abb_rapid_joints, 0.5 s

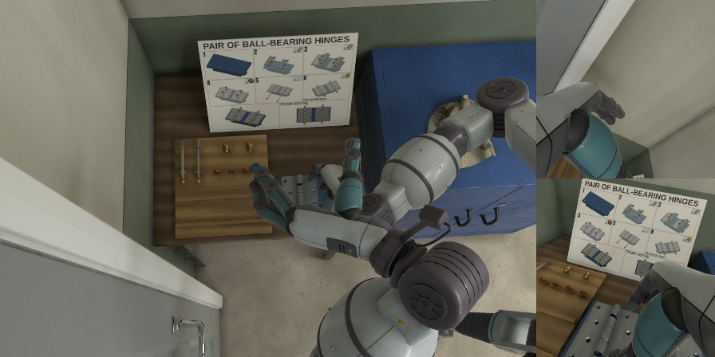R joints 42 52 -53 126 12 -104 130, 586 -275 114, 37 13 -92, 34 -94 0, 43, tips 22 14 153, 21 101 154, 9 54 92. L joints 80 0 -32 121 20 -111 116, 616 -146 707, 43 -82 -37, -85 -51 15, 119, tips 21 14 152, 30 -130 154, 6 -130 154. Torso joints 550. Base. Camera 602 88 1385, 8 -27 -96, -96 -29 0
T_ROB_R: MoveAbsJ [41.7,51.6,-53.2,125.5,11.7,-103.7,130.0], vmax, fine, tool0;
T_ROB_R: g_MoveTo 43.2;
T_ROB_R: Set_thumb [21.6,14.3,153.2];
T_ROB_R: Set_index [21.0,101.4,154.4];
T_ROB_R: Set_middle [8.5,54.5,92.3];
T_ROB_L: MoveAbsJ [80.3,0.1,-31.9,120.8,20.4,-110.8,116.1], vmax, fine, tool0;
T_ROB_L: g_MoveTo 119.0;
T_ROB_L: Set_thumb [21.5,13.5,151.9];
T_ROB_L: Set_index [29.9,-129.6,153.6];
T_ROB_L: Set_middle [5.8,-130.1,154.5];
Set_torso [550.1];
Set_base [0.0,0.0,0.0];

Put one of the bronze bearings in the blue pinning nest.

T_ROB_R: MoveAbsJ [42.9,54.4,-53.7,125.5,13.2,-97.3,122.8], vmax, fine, tool0;
T_ROB_R: g_MoveTo 43.0;
T_ROB_R: Set_thumb [21.5,14.9,153.1];
T_ROB_R: Set_index [21.0,101.1,154.4];
T_ROB_R: Set_middle [8.5,54.5,92.4];
T_ROB_L: Set_thumb [21.3,13.5,151.9];
T_ROB_L: Set_middle [5.7,-130.0,154.5];
Set_base [0.1,-0.1,0.0];
